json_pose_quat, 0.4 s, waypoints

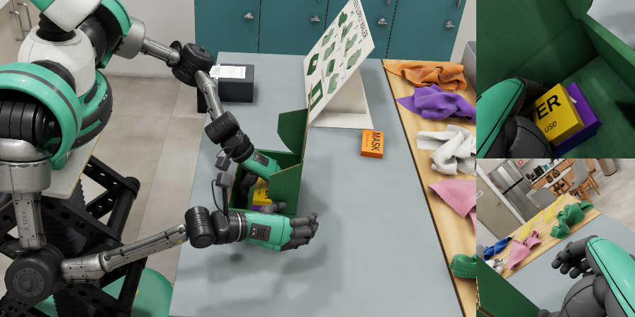R 563 -155 925, 49 82 -30, 86 -51 4, 57, tips 13 12 124, 21 84 126, 4 85 125, -12 85 122, -27 87 109. L 496 -7 817, 2 -1 -100, -100 7 -2, 81, tips 14 1 124, 21 -95 125, 4 -95 126, -13 -96 122, -28 -96 107. Base. Camera 498 -1046 1719, -5 80 -60, 100 8 2
{"right": {"position": [0.563, -0.155, 0.925], "rotation": [0.281, -0.695, -0.409, -0.521], "gripper": 0.057, "thumb": [0.013, 0.012, 0.124], "index": [0.021, 0.084, 0.126], "middle": [0.004, 0.085, 0.125], "ring": [-0.012, 0.085, 0.122], "little": [-0.027, 0.087, 0.109]}, "left": {"position": [0.496, -0.007, 0.817], "rotation": [0.005, -0.682, 0.731, -0.010], "gripper": 0.081, "thumb": [0.014, 0.001, 0.124], "index": [0.021, -0.095, 0.125], "middle": [0.004, -0.095, 0.126], "ring": [-0.013, -0.096, 0.122], "little": [-0.028, -0.096, 0.107]}, "base": [0.000, 0.000, 0.000]}

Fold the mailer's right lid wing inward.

{"right": {"position": [0.567, -0.135, 0.940], "rotation": [0.374, -0.677, -0.469, -0.427], "gripper": 0.065, "thumb": [0.017, 0.004, 0.124], "index": [0.021, 0.085, 0.126]}, "left": {"position": [0.495, -0.007, 0.805], "rotation": [-0.005, -0.680, 0.733, -0.001], "thumb": [0.016, -0.003, 0.124], "middle": [0.005, -0.099, 0.127], "little": [-0.027, -0.097, 0.106]}}
